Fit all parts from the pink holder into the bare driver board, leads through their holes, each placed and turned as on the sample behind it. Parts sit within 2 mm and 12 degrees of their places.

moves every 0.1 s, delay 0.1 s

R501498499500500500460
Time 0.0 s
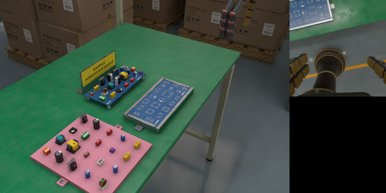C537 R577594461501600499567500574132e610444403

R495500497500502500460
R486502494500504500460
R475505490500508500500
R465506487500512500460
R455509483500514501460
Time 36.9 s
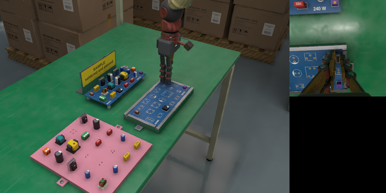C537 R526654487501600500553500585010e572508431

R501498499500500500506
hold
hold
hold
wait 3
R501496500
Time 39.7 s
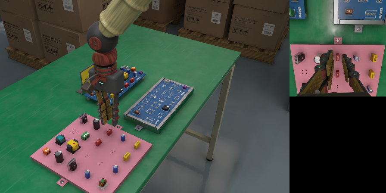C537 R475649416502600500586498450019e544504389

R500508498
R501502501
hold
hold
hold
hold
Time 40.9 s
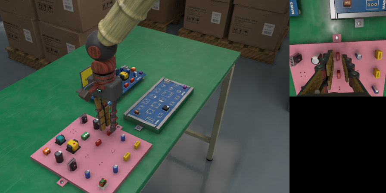C537 R474653415501600500584499446019e542508388

R501507500
R502509500
R501505500500499501488
hold
R502499500500500500500
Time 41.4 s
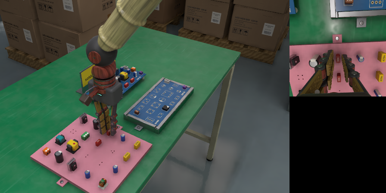C537 R474657415501600500585499447019e542511388

hold
hold
hold
hold
hold
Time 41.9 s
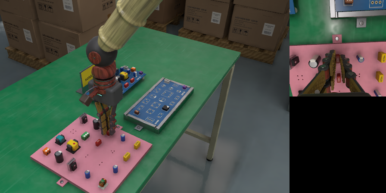C537 R474657415501600500585499447009e542511388

hold
R502494499
R501490499
R501483500
R503478501
R511473508
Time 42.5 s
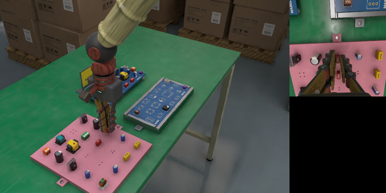C537 R474653415501600500585499447009e542508388

R522473516
R536478527
R546486535
R551493539
R552496540
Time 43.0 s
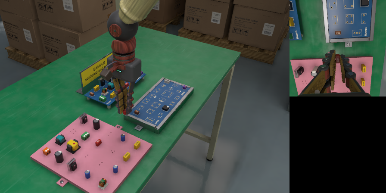C537 R490643427501600500585499447009e550495394

R552498539
R551498539
R552499538
R551500538
R548503536
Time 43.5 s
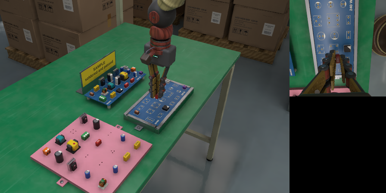C537 R517643448501600499585499447009e564488408

R542506532
R532512523
R521516515
R511515507
R504510503
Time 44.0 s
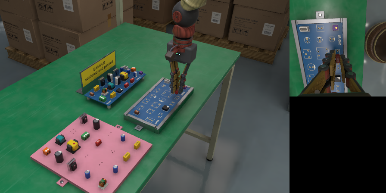C537 R534649461501600499585499447009e573490419

hold
hold
R500498499
hold
hold
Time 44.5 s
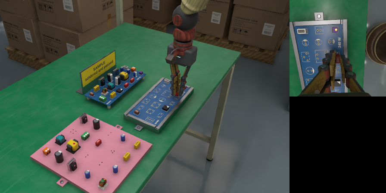C537 R534651461501600500585499447009e573493420

R501498500
R501499499
R500501498
R500503498
R501503500
R502502501
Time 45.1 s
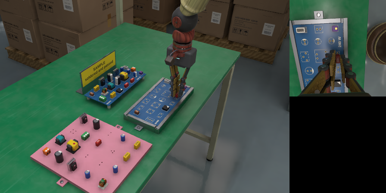C537 R534652460501600500585499447009e572494420

R502501500
R502502499
R501502499
hold
hold
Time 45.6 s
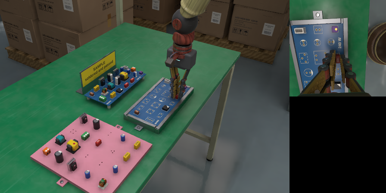C537 R534654461501600500585499447009e572495421

R501499500
hold
hold
R501499500500500501506
hold
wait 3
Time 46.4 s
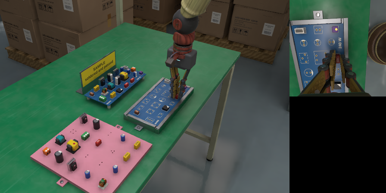C537 R534654461500600500585499447012e572495421

hold
R501496499
R501494499
R501491500
R501488500
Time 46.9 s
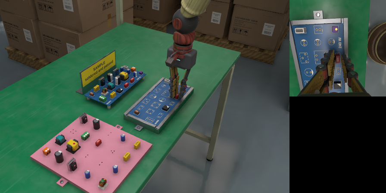C537 R534653461500600500585500447015e572494420

R496482495500500500503
R486477487
R473479476
R461485465
R455493458
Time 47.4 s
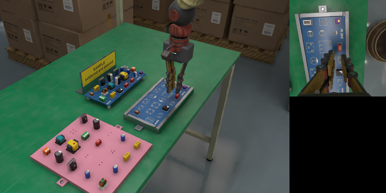C537 R528645456500600500585500447016e571488415

R452496458
R453498458
R453498459
R454498459
R454498458
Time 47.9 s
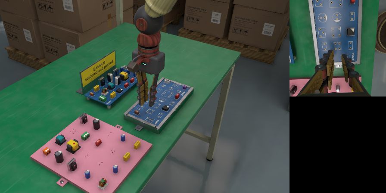C537 R503643434501600500585499447018e557490400

R453498458
R453500458
R456502461
R461506464
R469511472
